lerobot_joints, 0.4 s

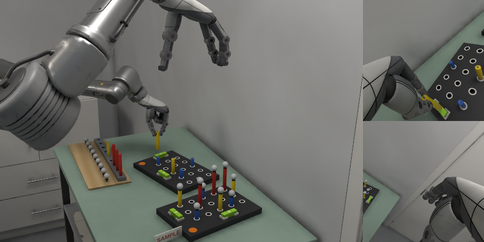R joints 65 91 -20 93 -91 96 -159, 538 -426 564, 0 0 -100, 100 0 0, 104, tips 9 -10 133, 25 112 135, 7 113 135, -11 113 131. L joints 44 50 -50 100 38 -65 49, 717 250 129, -1 0 -100, -99 13 1, 0, tips 17 -39 134, 17 -62 135, 7 -48 68, -11 -46 61. Torso joints 831. Base. Camera 148 -1282 792, 37 86 -36, 92 -40 0
{"right_j1.pos": 64.7, "right_j2.pos": 90.7, "right_j3.pos": -19.7, "right_j4.pos": 93.2, "right_j5.pos": -90.9, "right_j6.pos": 95.9, "right_j7.pos": -159.1, "right_grip.pos": 100, "right_thumb_x.pos": 8.8, "right_thumb_y.pos": -10.0, "right_thumb_z.pos": 133.1, "right_index_x.pos": 24.9, "right_index_y.pos": 112.2, "right_index_z.pos": 134.9, "right_middle_x.pos": 6.5, "right_middle_y.pos": 112.7, "right_middle_z.pos": 135.3, "right_ring_x.pos": -11.4, "right_ring_y.pos": 113.1, "right_ring_z.pos": 131.3, "left_j1.pos": 44.2, "left_j2.pos": 49.6, "left_j3.pos": -50.3, "left_j4.pos": 99.9, "left_j5.pos": 38.4, "left_j6.pos": -65.3, "left_j7.pos": 49.0, "left_grip.pos": 0, "left_thumb_x.pos": 16.6, "left_thumb_y.pos": -38.9, "left_thumb_z.pos": 134.4, "left_index_x.pos": 17.2, "left_index_y.pos": -61.6, "left_index_z.pos": 135.5, "left_middle_x.pos": 6.9, "left_middle_y.pos": -48.0, "left_middle_z.pos": 68.5, "left_ring_x.pos": -10.7, "left_ring_y.pos": -45.7, "left_ring_z.pos": 60.6, "t1.pos": 830.9, "forward.pos": 0.0, "left.pos": 0.0, "turn_left.pos": 0.0}

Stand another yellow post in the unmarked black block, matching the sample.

{"right_j1.pos": 64.7, "right_j2.pos": 90.8, "right_j3.pos": -19.6, "right_j4.pos": 93.3, "right_j5.pos": -90.7, "right_j6.pos": 95.9, "right_j7.pos": -159.0, "right_grip.pos": 100, "right_thumb_x.pos": 8.8, "right_thumb_y.pos": -9.9, "right_thumb_z.pos": 133.1, "right_index_x.pos": 24.9, "right_index_y.pos": 112.2, "right_index_z.pos": 134.9, "right_middle_x.pos": 6.5, "right_middle_y.pos": 112.7, "right_middle_z.pos": 135.4, "right_ring_x.pos": -11.4, "right_ring_y.pos": 113.1, "right_ring_z.pos": 131.4, "left_j1.pos": 50.3, "left_j2.pos": 40.6, "left_j3.pos": -52.5, "left_j4.pos": 82.2, "left_j5.pos": 38.9, "left_j6.pos": -59.7, "left_j7.pos": 43.5, "left_grip.pos": 0, "left_thumb_x.pos": 17.3, "left_thumb_y.pos": -52.7, "left_thumb_z.pos": 129.4, "left_index_x.pos": 20.2, "left_index_y.pos": -47.7, "left_index_z.pos": 129.5, "left_middle_x.pos": 6.9, "left_middle_y.pos": -48.7, "left_middle_z.pos": 68.1, "left_ring_x.pos": -10.7, "left_ring_y.pos": -45.7, "left_ring_z.pos": 60.5, "t1.pos": 830.8, "forward.pos": 0.0, "left.pos": -0.1, "turn_left.pos": 0.0}
